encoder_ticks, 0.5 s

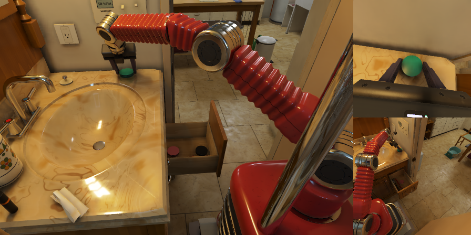R joints -52 54 45 154 -64 60, 622 587 964, 51 0 -86, 0 -100 0, 69. Camera -305 417 1440, 77 -5 -64, -7 -100 -1
1460,2661,2557,3796,1319,2727,69

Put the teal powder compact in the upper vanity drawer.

1460,2644,2561,3799,1308,2722,62
